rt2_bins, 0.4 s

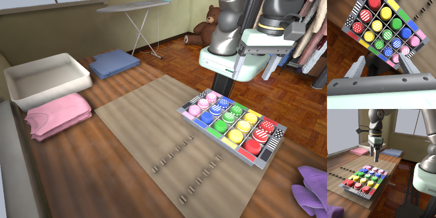R 405 280 220, 0 0 -100, 70 -71 0, 80. Camera 862 387 450, -49 -53 -69, -73 69 -1

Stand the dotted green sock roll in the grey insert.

1 128 128 128 128 128 128 70
